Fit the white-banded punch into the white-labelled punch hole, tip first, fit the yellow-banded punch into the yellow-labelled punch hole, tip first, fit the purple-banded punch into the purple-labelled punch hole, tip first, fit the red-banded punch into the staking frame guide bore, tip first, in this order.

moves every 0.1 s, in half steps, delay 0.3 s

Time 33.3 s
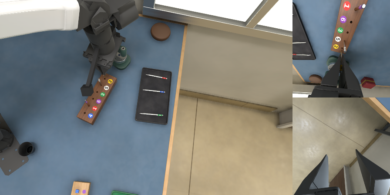C571 R565622205500600501438499578075 L480632317511598514406506533004

hold
hold
hold
hold
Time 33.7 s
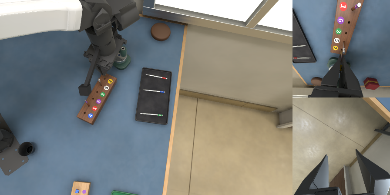C571 R565622205500600501438499578075 L480634317511599512408505538004

L502502500498500500500
L500506500
L500510498498500502500
hold
L500508498
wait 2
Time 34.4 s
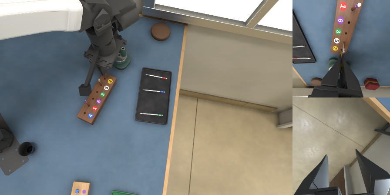C571 R565622205500600501438499578075 L479634317510599512408505538004

L509508506505498497500
L514512512509498491500
L514520512
L513522510
L509520506
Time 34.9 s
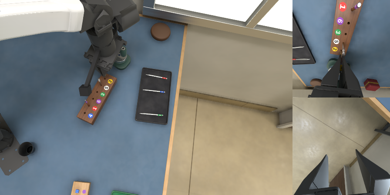C571 R565622205500600501438499578075 L479635317510599512408505538004

L506518503507498497500
L504512503
hold
hold
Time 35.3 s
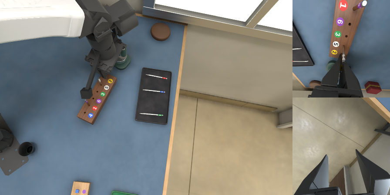C571 R565622205500600501438499578075 L480639317512598514408506538004

L503504505502498498514
hold
hold
hold
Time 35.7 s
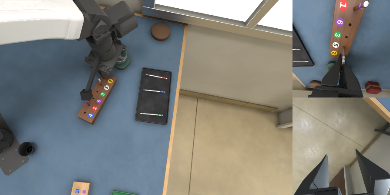C571 R565622205500600501438499578075 L480639317512598515408506538004

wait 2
L491480494497498504500
L482458487492500509500
L480428487492504509500
L480408485493510507512
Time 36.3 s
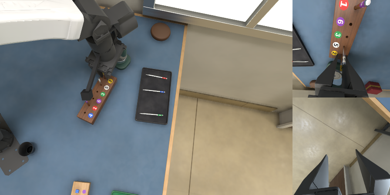C571 R565622205500600501438499578075 L480639317512598515408506538018

L481414477495524503500
L485434469498540502500
L486462463500550502500
L490484462502558502500
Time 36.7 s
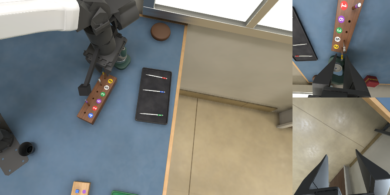C571 R565622205500600501438499578075 L480630318513598515408506539030

L490494464502560500500
L487500466502560500500
L487500468502560500500
L489500470502560500500
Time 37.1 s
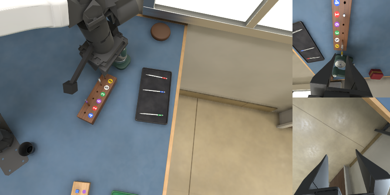C571 R565622205500600501438499578075 L479624313515598513418505557030

L491498470502560498500
L490498472502560498500
L488498472504560499500
L490500474504562499500
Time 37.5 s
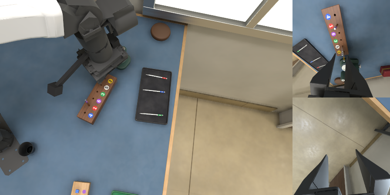C571 R565622205500600501438499578075 L476624308516598509435503576030

L490500474504562499500
L492500476502560498500
L492500476503560496500
L492500476503560496500
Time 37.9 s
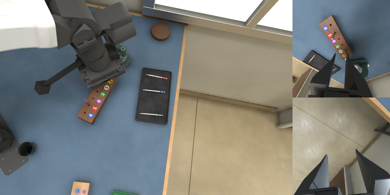C571 R565622205500600501438499578075 L474624303517598506461502592030

L492500476503560496500
L494502477503560496500
L496502477503560496500
L496502477503560496500
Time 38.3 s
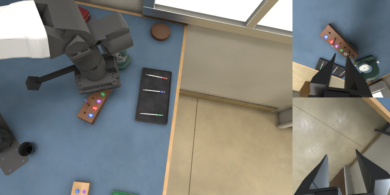C571 R565622205500600501438499578075 L472624299519598502486501599030

L496502477503560494500
L497502479503556494500
L497504481503548494500
L498504486503538496500
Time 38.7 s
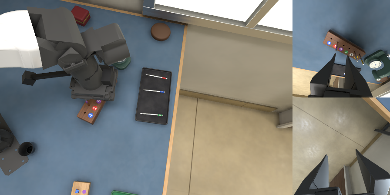C571 R565622205500600501438499578075 L470624295519598498512499599030

L500502490
L503500494501514496500
L503500496
hold
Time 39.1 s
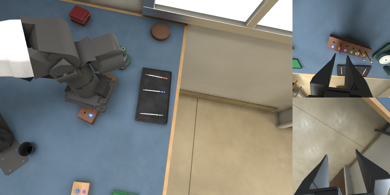C571 R565622205500600501438499578075 L469625293519598496531498595030

hold
L516520503501498494500
L525542506501496492500
L525564506
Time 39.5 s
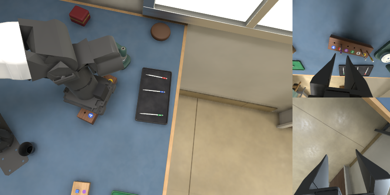C571 R565622205500600501438499578075 L469625292519598495533498594030

L521576505
L512568502501498494500
L506554499500498498500
L504532499
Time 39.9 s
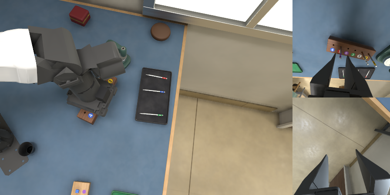C571 R565622205500600501438499578075 L469631293519598495533498595030

L504516499
L502506498500500498500
hold
hold
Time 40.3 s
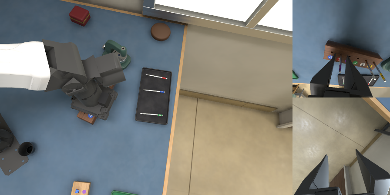C571 R565622205500600501438499578075 L469639292519598495532498595030

L502500498500500500470
hold
hold
L502500500
hold
